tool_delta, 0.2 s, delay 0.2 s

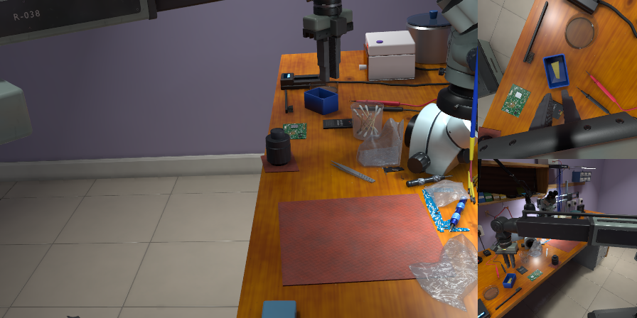R 171 467 1448, 0 100 1, 82 0 57, 19. Camera 1327, -4 42 91, 100 9 0

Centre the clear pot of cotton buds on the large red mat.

R412480500501500489579
